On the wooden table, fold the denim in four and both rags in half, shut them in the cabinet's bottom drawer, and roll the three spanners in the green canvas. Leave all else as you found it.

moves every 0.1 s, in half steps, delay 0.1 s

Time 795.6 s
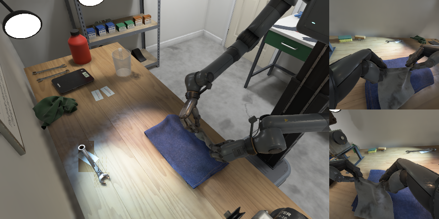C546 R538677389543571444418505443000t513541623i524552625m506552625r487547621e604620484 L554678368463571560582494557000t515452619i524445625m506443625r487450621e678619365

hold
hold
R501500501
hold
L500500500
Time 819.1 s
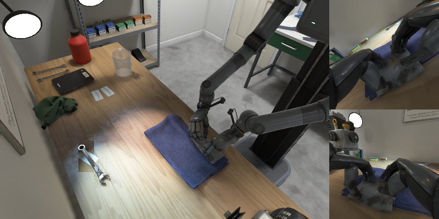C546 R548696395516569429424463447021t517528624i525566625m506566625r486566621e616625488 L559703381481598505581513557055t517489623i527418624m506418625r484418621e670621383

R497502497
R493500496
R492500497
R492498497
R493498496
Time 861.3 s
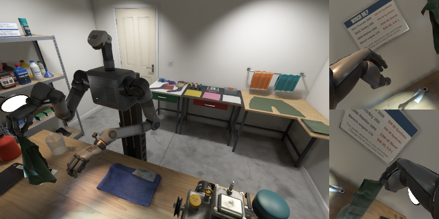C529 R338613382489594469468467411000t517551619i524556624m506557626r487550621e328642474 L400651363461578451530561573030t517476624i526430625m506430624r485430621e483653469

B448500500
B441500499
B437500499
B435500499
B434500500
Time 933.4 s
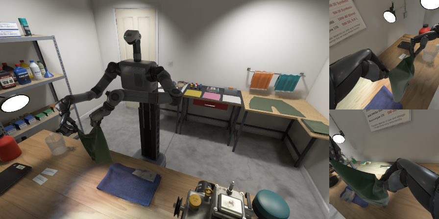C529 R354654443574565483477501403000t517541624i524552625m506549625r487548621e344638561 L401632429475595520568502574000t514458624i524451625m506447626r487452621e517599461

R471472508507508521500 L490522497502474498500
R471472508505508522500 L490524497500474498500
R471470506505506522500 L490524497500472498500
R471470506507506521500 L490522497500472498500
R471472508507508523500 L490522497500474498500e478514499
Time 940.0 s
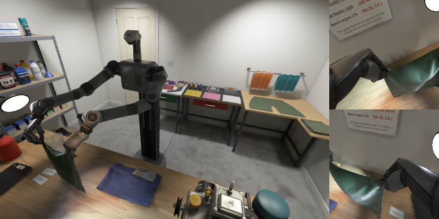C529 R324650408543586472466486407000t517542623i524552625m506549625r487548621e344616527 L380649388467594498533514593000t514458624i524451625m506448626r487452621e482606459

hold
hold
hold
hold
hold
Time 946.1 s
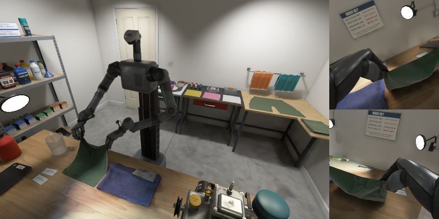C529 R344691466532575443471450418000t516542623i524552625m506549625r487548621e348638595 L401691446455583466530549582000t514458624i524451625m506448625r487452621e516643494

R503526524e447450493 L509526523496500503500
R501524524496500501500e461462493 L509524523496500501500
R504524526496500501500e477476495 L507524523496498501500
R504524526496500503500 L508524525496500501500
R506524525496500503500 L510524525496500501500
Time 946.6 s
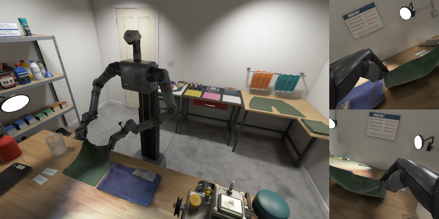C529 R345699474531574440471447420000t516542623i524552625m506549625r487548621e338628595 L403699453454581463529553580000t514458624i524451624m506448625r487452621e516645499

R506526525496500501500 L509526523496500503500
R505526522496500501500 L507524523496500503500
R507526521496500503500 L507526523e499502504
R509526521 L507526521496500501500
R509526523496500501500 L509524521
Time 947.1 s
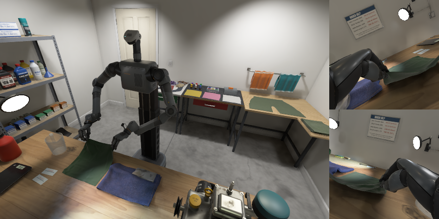C529 R347706480530572438472444422000t516542623i524552625m506549625r487548621e338628595 L405706459453579460528556578000t514458624i524451624m506448625r487452621e516646501

R507524521496500501500 L509524523496500501500
R507524521496500503500 L509524521496500503500
R507526521496500503500 L507526521
R509526521 L507526523498500500500
R509526521496500501500 L509526523496500501500
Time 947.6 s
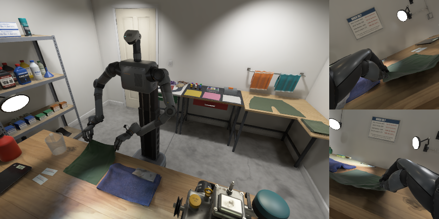C529 R349712486530570435473441424000t516542623i524552625m506549625r487548621e339629595 L407712465452577458527558576000t514458624i524451624m506448625r487452621e515648503

R507526521 L509526521496500503500
R507526521496500503500 L507526519496500503500
R507526519496500503500 L506526517496500501500
R506528517496500501500 L506526517496500501500
R506526515496500501500 L506526517496500501500
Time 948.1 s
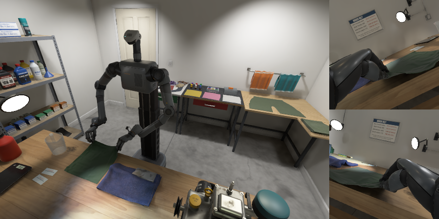C529 R351719491529568433474438426000t516542623i524552625m506549625r487548621e342633594 L409719470451575455527562574000t514458624i524451624m506448625r487452621e513649506

R506526517496500503500 L505526520496500501500
R506526517496500503500 L506526517496500503500
R506516511496500501500 L506516511
L503506504498500500500
hold
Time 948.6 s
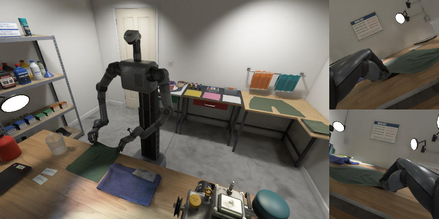C529 R352725495528566430474435428000t516542623i524552625m506549625r487548621e345636592 L410725474450573453526564572000t514458624i524451624m506448625r487452621e509651508

hold
Rt506535481i498476488
Rt504523489i499487494m500497496r499507501 Lt506475488i499511495m500505496r499493501
R500500500t501497498i501507499m500513499r499514501 Lt504502497i501489501m500488499r499484501
Rt500478501i502521500m500526502r498522501 Lt503521500i502476501m500480500r498473502
Rt501474501i502521500m500523501 Lt503525500i502474500m500482500r498482499
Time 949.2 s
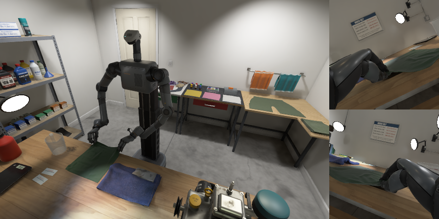C529 R352725495528566431474435428000t516542622i524555625m506555624r487557621e345637592 L410725474451573453526564572000t514458623i524447625m506442624r487442622e509651508

Rt500476501i502520499m500516499r499510499 Lt502524501i502480499m500485500
Rt500490500i501508499m500505498r499508499 Lt500510500i501492499m500494500r500495498
Ri500502499 Li500499500
Rt500501500i500499500
Lt500499500
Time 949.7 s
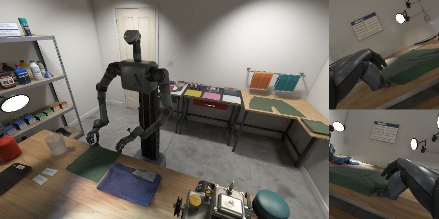C529 R352725495528566431474435428042t517517624i526576624m506575624r485574621e345637592 L410725474451573453526564572041t517482623i526424625m506425625r485425621e509651508

hold
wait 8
R500498516 L508498511
R498498533 L517496524
R499496538 L523496531
R499494538 L523496531
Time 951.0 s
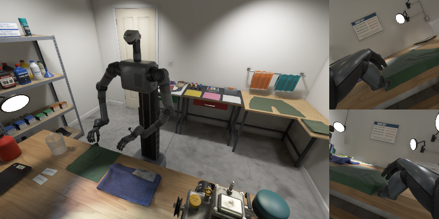C529 R352724500528566431474435428040t517518623i526575624m506575624r485575621e345635595 L413724478451573453526564572040t517482623i526425625m506425625r485425621e512651510

R501496536 L520494529
R500498532 L520496526
R499498520 L512498514
L505500505
R500500500
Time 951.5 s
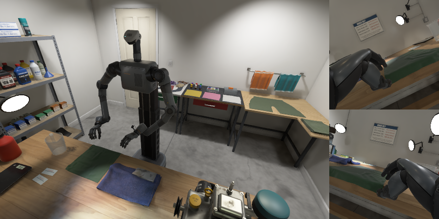C529 R352723507528566431474435428040t517518623i526575624m506575624r485575621e344633599 L417723483451573453526564572040t517482623i526425625m506425625r485425621e516650512

hold
hold
L500500500
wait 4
R499480476504500499500e484486498 L507480479502500498500
R495458452508500499500 L514458458504500497500
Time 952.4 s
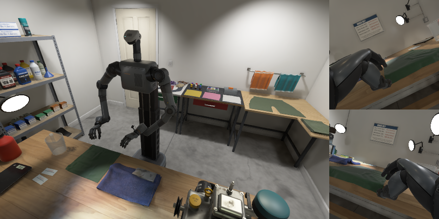C529 R352723507528566431474435428040t517518623i526575624m506575624r485575621e344633599 L417723483451573453526564572040t517482623i526425625m506425625r485425621e516650512

R492448443508500499500 L517450449505498495500
R492450445508500497500 L517452449505498495500e537472473
R492450445508500497500 L515452451503498495500
R492450445506500497500 L515452449503498495500
R493452447506500497500 L515452451503498495500
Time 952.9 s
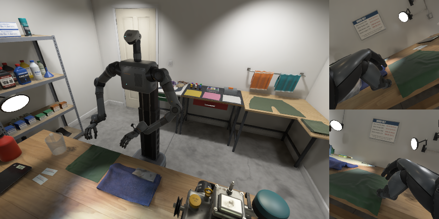C529 R350710491530571436473442423040t517518623i526575624m506575624r485575621e338626599 L422710469455577455527560575040t517482623i526425625m506425625r485425621e528642505

R492450445508500497500 L515450449504498497500
R494450444508500497500 L515452449504498497500
R498452446506500497500 L515454451503498495500
R504458459506500499500 L513458464505498495500
R514462474506498499500 L511466476505498495500e516480484
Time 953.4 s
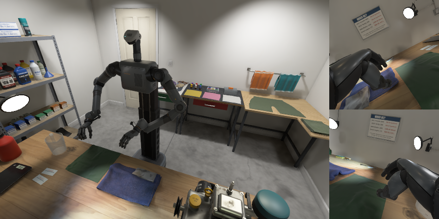C529 R348698477531574440471447420040t517518623i526575624m506575624r485575621e339628598 L426698457458580458528556578040t517482623i526425625m506425625r485425621e534637501

R509466493506500499500e645598526 L509468481505498495500
R498472500508504501500e614566506 L509468481507498495500
R505462489512502502500e579542487 L511458474509498495500
R511448476516502502500 L513446464511498490500
R512438472518504501500 L516436455512498488500
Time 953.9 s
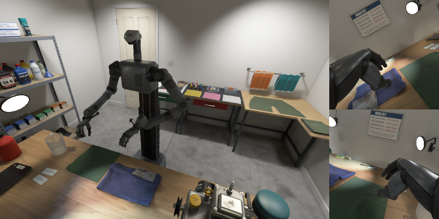C529 R351687473530579447471455416040t517518623i526575624m506575624r485575621e370648600 L429687450463586464530548583040t517482623i526425625m506425625r485425621e539628495

R516436471516504502500 L518434455515496490500
R518434473516502502500 L518436459515496490500e515446462
R516432473516502502500 L518434457515498490500e512438458
R514436474516504502500 L518436457515498490500e509438462
R514436474518504501500 L516434457514496488500e507438465
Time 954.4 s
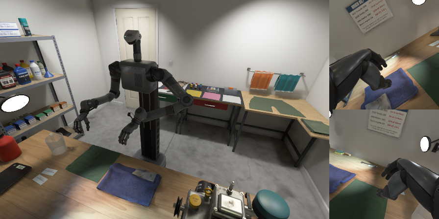C529 R354671466528586458469467411040t517518623i526575624m506575624r485575621e375652591 L434672440472593474532534588040t517482623i526425625m506425625r485425621e543617487

R512454482 L512454470511498490500
R505482493504500501500 L505482489
R502498500
hold
hold
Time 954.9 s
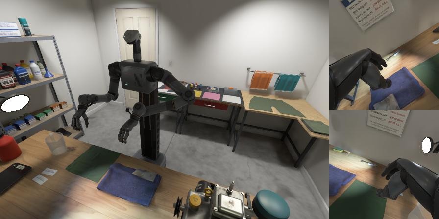C529 R356662462526590465467474409040t517518623i526575624m506575624r485575621e373653583 L437662433478596481533525591040t517482623i526425625m506425625r485425621e544607482

B500500499
B500500495
B500500491
B500500486
B500500482
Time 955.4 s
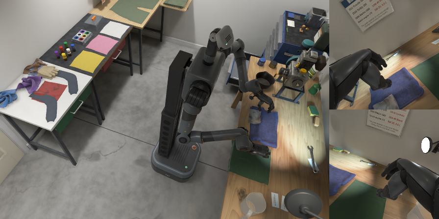C553 R679812405535590526591474466040t517518623i526575624m506575624r485575621e558803423 L709812485519596478410526534040t517482623i526425625m506425625r485425621e661758593

B500500477
R500500498 B500500473
B500500470
B500500467
L500498498 B500500463
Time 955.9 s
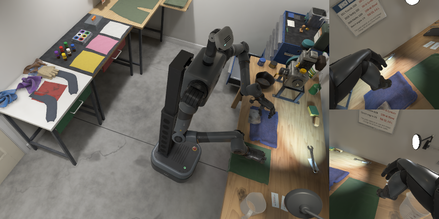C553 R669812395538590522587474457040t517518623i526575624m506575624r485575621e550803426 L706812472516596476413526543040t517482623i526425625m506425625r485425621e671758582

R498498500 B500500459
B500500455
R498500498 B500500451
B500500448
B500500445
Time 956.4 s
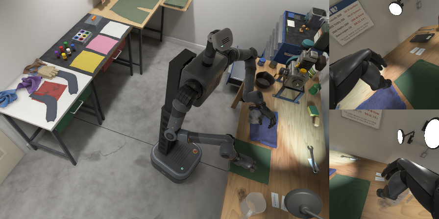C553 R652812382541590516579474445040t517518623i526575624m506575624r485575621e540803429 L701812452513596474421526555040t517482623i526425625m506425625r485425621e682758568

B500500441
B500500438
B500500435
L498500498 B500500432
B500500429
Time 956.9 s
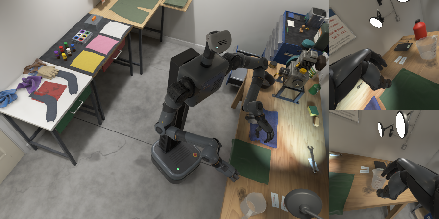C553 R620812366543590506563474427040t517518623i526575624m506575624r485575621e521803442 L685812422506596472437526573040t517482623i526425625m506425625r485425621e696758536

R498500500 B500500428
B500500425
B500500422
B500500420
B500500419
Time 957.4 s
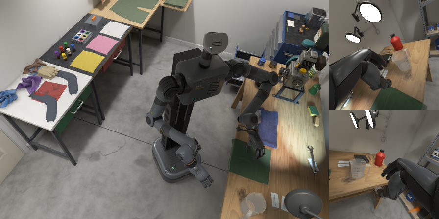C553 R580812359543590494540474412040t517518623i526575624m506575624r485575621e507803459 L658812394497596471460525588040t517482623i526425625m506425625r485425621e701758499

B500500417
B500500415
B500500414
B500500413
B500500413
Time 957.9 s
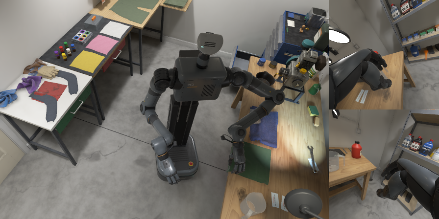C553 R541812363540590482514474404040t517518623i526575624m506575624r485575621e499803477 L625812375490596473486525596040t517482623i526425625m506425625r485425621e697758468

B500500413
B500500412
B500500411
B500500412
B500500413
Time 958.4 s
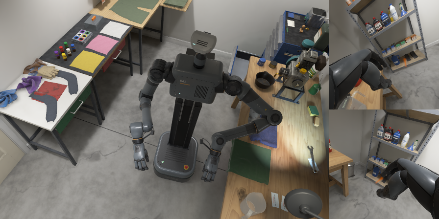C553 R494812384531590469479474406040t517518623i526575624m506575624r485575621e496803508 L577812364481596479521525594040t517482623i526425625m506425625r485425621e675758423

B500500412
B500500413
B500500414
B500500415
B500500415
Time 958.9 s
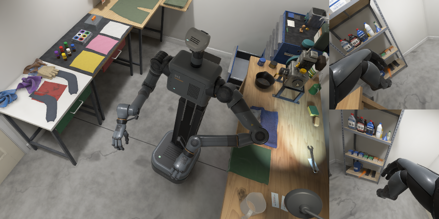C553 R463812412520590461453474416040t517518623i526575624m506575624r485575621e500803528 L538812369475596485548525584040t517482623i526425625m506425625r485425621e651758399

B500500417
B500500420
B500500422
B500500423
B500500425
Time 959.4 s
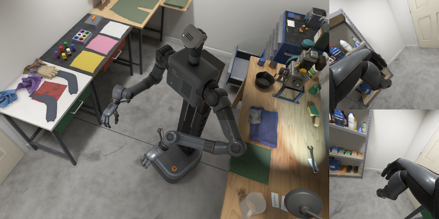C553 R442812450507590457429474434040t517518623i526575624m506575624r485575621e512803549 L499812387472596493571525565040t517482623i526425625m506425625r485425621e617758380

B500500428
B500500431
B500500433
B500500436
B500500440
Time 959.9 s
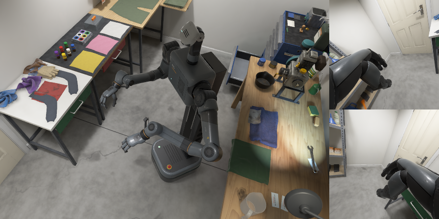C553 R433812490495590457413474458040t517518623i526575624m506575624r485575621e531803566 L470812413471596502587525542040t517482623i526425625m506425625r485425621e577758373

B500500443
L502500498 B500500446
B500500449
R500500498 B500500453
B500500457
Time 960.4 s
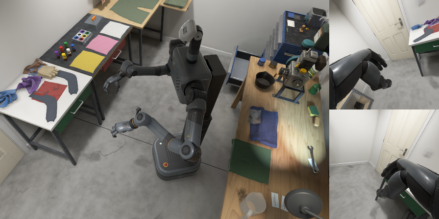C553 R433812517486590458407474475040t517518623i526575624m506575624r485575621e542803572 L455812434472596507593526525040t517482623i526425625m506425625r485425621e556758374

B500500461
B500500465
B500500468
B500500472
B500500476
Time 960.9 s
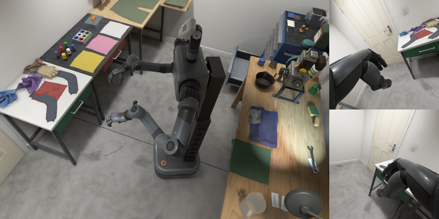C553 R437812537481590461404474489040t517518623i526575624m506575624r485575621e553803576 L447812452473596511596526511040t517482623i526425625m506425625r485425621e538758378

B500500481
B500500485
R500500498 L502500498 B500500489
B500500493
R500498498
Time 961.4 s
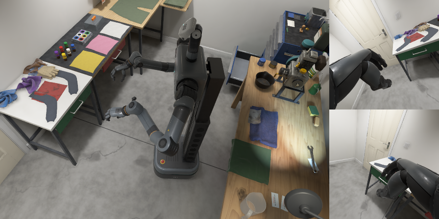C553 R440812547478590462403474496040t517518623i526575624m506575624r485575621e558803577 L444812461474596513597526504040t517482623i526425625m506425625r485425621e530758381

B503500499
B509500500
R498502500 B517500500
B524500500
B530500500
